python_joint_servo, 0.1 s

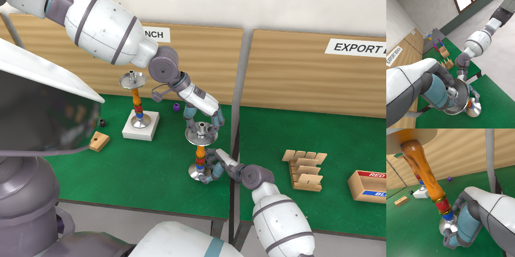R joints 39 38 -38 102 80 -42 16, 604 -26 21, -28 72 -64, 93 37 1, 37, tips 23 18 142, 22 98 144, 9 54 93. L joints 140 32 -131 115 111 -21 -13, 601 -24 251, 0 -1 -100, -23 97 -1, 33, tips 21 -31 154, 33 -85 154, 9 -85 155. Torso joints 483. Base. Camera 56 -215 865, 64 26 -73, 39 -92 1
right.servo_j([0.685, 0.665, -0.669, 1.780, 1.388, -0.736, 0.276])
right.gripper.move(0.037)
right.move_thumb(0.023, 0.018, 0.142)
right.move_index(0.022, 0.098, 0.144)
right.move_middle(0.009, 0.054, 0.093)
left.servo_j([2.441, 0.556, -2.294, 2.013, 1.942, -0.362, -0.220])
left.gripper.move(0.033)
left.move_thumb(0.021, -0.031, 0.154)
left.move_index(0.033, -0.085, 0.154)
left.move_middle(0.009, -0.085, 0.155)
torso.move(0.483)
base.move(0.000, 0.000, 0.000)

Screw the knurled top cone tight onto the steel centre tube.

right.servo_j([0.687, 0.664, -0.674, 1.773, 1.383, -0.742, 0.280])
right.move_thumb(0.019, 0.019, 0.142)
right.move_index(0.020, 0.098, 0.144)
right.move_middle(0.009, 0.054, 0.092)
left.servo_j([2.592, 0.431, -2.477, 2.054, 1.826, -0.179, 0.100])
left.move_middle(0.009, -0.085, 0.154)
torso.move(0.482)
